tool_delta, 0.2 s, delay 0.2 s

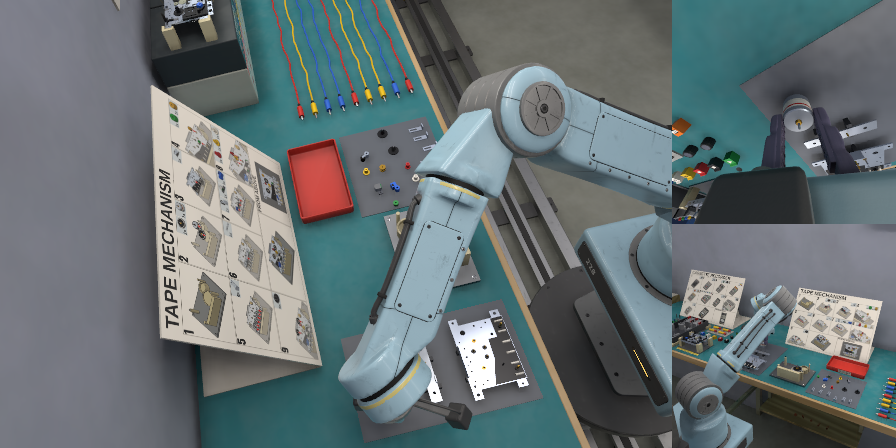R -11 752 140, 0 100 0, 7 0 100, 29. Camera 791, -10 85 51, 99 12 0

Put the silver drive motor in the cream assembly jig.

R496550458500500501490
